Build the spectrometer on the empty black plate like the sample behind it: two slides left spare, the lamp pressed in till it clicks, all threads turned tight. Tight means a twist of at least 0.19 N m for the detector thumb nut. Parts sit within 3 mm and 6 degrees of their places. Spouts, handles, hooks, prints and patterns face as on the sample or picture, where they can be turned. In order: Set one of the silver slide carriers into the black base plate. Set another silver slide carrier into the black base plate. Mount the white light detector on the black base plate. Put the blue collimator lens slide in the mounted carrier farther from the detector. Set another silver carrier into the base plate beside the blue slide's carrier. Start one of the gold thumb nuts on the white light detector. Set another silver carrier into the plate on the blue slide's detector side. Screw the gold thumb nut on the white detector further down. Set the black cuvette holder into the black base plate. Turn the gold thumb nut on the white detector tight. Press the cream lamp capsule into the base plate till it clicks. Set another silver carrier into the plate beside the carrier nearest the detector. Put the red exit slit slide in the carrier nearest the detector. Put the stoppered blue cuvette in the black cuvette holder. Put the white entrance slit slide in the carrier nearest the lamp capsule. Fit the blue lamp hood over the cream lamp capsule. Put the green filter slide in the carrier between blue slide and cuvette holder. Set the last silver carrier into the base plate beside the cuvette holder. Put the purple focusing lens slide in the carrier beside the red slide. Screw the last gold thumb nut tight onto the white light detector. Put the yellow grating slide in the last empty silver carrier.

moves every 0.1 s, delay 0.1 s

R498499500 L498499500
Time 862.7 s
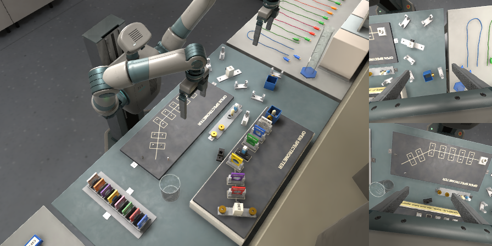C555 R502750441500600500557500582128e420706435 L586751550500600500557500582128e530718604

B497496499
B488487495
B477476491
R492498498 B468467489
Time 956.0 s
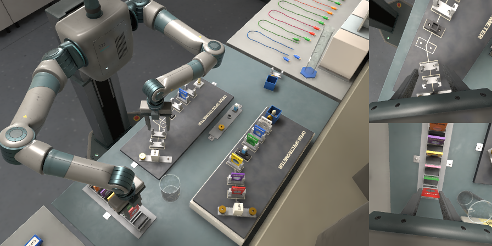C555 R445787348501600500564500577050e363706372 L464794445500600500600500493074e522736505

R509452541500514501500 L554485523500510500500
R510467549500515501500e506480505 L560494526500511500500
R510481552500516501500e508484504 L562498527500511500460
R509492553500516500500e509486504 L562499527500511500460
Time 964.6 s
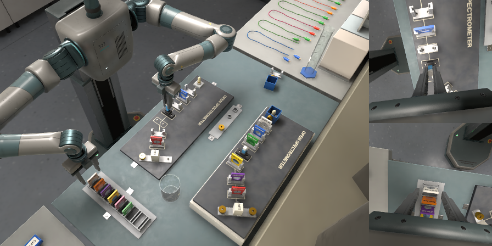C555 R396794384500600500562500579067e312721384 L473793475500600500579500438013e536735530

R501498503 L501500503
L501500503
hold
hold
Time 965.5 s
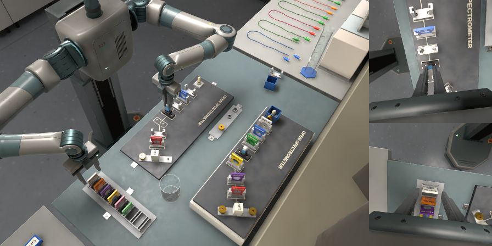C555 R397795384500600500562500579067e312721383 L473794475500600500579500438013e537736530

R500517501 L500505502
R499513501 L499504502
L500504502
R500502502 L500503502
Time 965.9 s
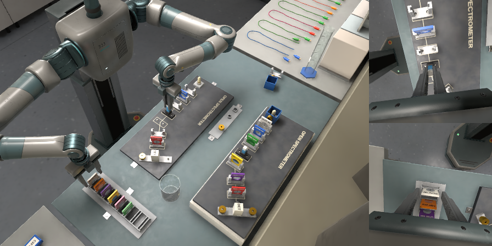C555 R397801384500600500562500579067e313722383 L473796475500600500578500438013e537737531

R500500502 L500502502
hold
hold
hold
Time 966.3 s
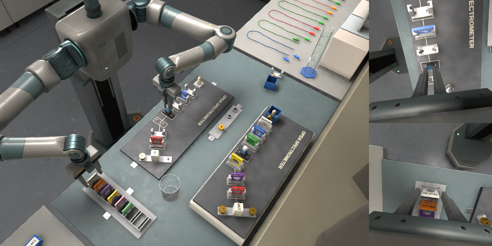C555 R397802384500600500562500579067e313722383 L473797475500600500578500438013e537738531

hold
R500498501500500500480 L500502501
L500505501
L500506501
L500506501
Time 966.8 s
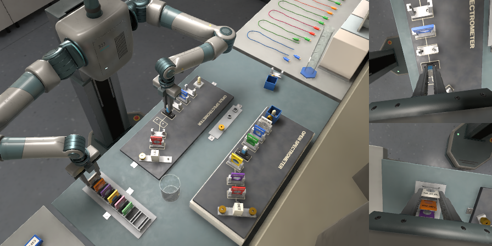C555 R397802384500600500562500579050e313722383 L473798475500600500578500438013e537738531

hold
R499499502500500500496 L499502502499500500511
hold
hold
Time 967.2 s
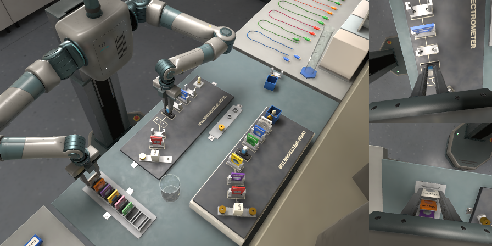C555 R397802384500600501562499579050e313722383 L473799475500600500578500438024e537739531

R500499501
R500498501 L500498501
R500493501 L500493501
R500485501 L500486501500499500500
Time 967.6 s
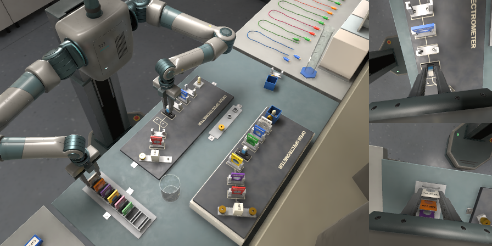C555 R397802384500600501562499579050e313722383 L473799475500600499578500438024e537740531

R500471502 L501474502500495500500
R502457503500501500500 L502466503500490500500
R506447509500505501500 L507469504500483500500
R512443516500509501500 L513480506500479500500
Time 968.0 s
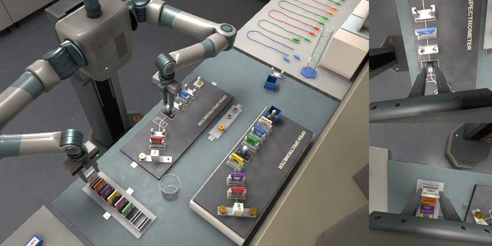C555 R397791384501600500562499578050e312721383 L474791475500600499583499444024e537735531

R521446527499512501500 L522491509500477500500
R529453536500514500500 L529497512500476501500
R534467542500514500500 L533499514500476500500e512496534
R535481545500515500500 L535499515500476500500
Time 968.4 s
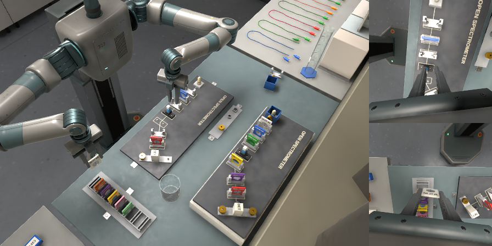C555 R405774393500600500573500568050e320713380 L481787478500600499595500468024e540731537

R535492545500515500500 L536499515500476500500
R535498545501515500500 L536499515500476500500
R536499546501515499500e559471493 L537499515500476500500
R537500546501515499500e562471496 L537499515500476500540
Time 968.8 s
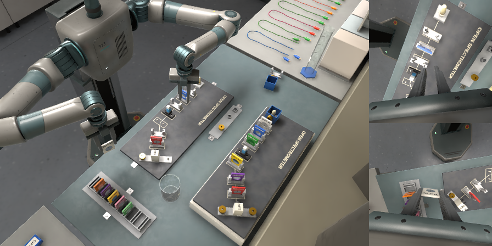C555 R417771408499600499584501554050e337703376 L494787483500600500600500497024e543730550

R537499546500515499500e564471499 L537499515500476500540
R536499546501515499500e565474503 L537499516500476499536
R536499546501515499500 L537499516500476499500
R536499545501515500500 L536499515500476499500
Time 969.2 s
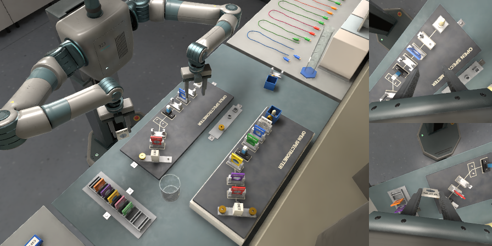C555 R430771424499600500592501538050e359692375 L507787488500600500597500526069e545730562

R536500545500515500500 L536500515500476500500
R536500545500515499500e566480518 L536500514500476500500
R536500546500515499500e564481521 L537499515500476500500
R536499545500515499500e562482525 L536499515500476500500
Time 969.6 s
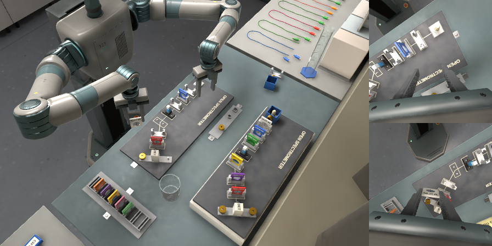C555 R442771439499600500598501521050e383684380 L520787493500600500585500552069e545730572

R535499545501515499500e560486527 L535498515500476499500
R535499545501515499500e557488529 L536499514500476499500
R535499544501515499500e555490532 L536499514500476499500
R535499544500515499500e553491535 L536499514500476500500
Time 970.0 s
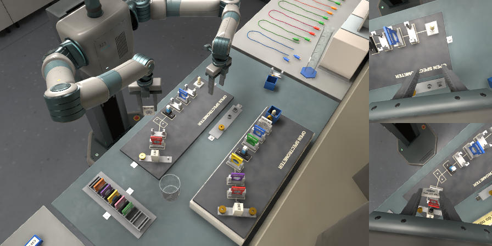C555 R455771455499600500600501503050e404678389 L532787498500600500567500575069e545730580

R535499544500515499500e550493536 L536499514500476500500
R535499545500515499500e547494538 L536499514500476499500
R535499544501515499500e544495539 L535499514500476499500
R535499544501515499500 L535499514500476499500
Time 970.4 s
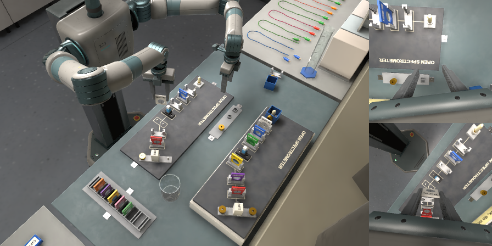C555 R468771470499600500599501485050e422674402 L545787503500600500542500591069e544730587

R535499543500515499500 L535498513500476499500
R535500544500515499500 L535499513500476500500
R535501544500515499500 L535499513500476500500
R534504544501515499500e534504544 L535499514500476500500
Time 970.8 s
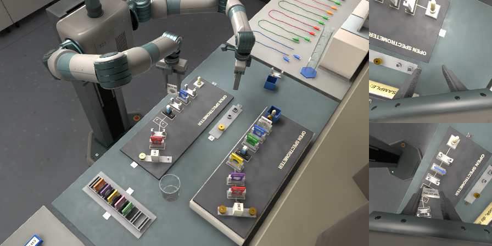C555 R480771486499600500594501467050e436673417 L558787508500600500514500599069e544730590

R535513544501515499500 L535499514500476499500
R534523543500515499500 L535498514500476499500
R532531540500514499500 L536498514500476499500
R528534535500514499500 L536499514500476499500
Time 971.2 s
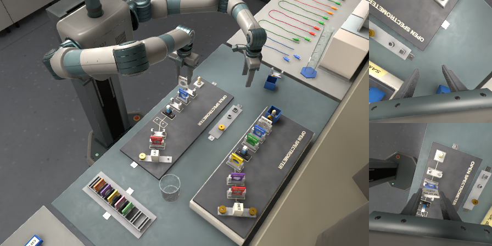C555 R493776501499600500587501450050e448675433 L571787512499600500485500599069e543730592

R520528525501512499500 L536499513500476499500e501497496
R511518515501509499500 L535498513500476499500e502496493
R504509506 L534497513500476499500e502495493
R500503502500502499500 L534498513501476499500e502497490
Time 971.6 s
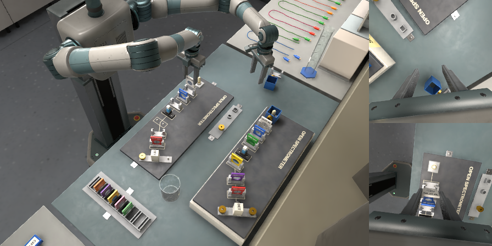C555 R500785509499600501579501439050e457682444 L584788517499600500458500591069e543729592

L535498514500476499500e502501489
L535499514500476500500e502500487
L534504513500476500500
L532509512500476499500
